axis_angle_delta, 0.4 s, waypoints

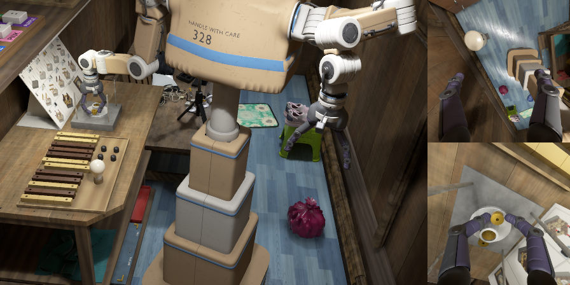R -17 -597 68, 0 0 -100, 71 -71 0, 25, tips 0 -22 146, 0 19 147. L 400 393 467, 0 0 -100, 0 -100 0, 126, tips 0 75 146, 0 -74 147. Base. Camera 1339 476 1113, -77 -29 -57, -40 91 7

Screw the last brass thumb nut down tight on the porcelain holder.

right position: 0.0 -0.1 0.0; rotation: -0.02 -0.04 1.00 3.5; gripper: 0.4; thumb: 0.0 1.6 -0.6; index: 0.0 -2.2 -1.0
base: 0.0 0.0 0.0
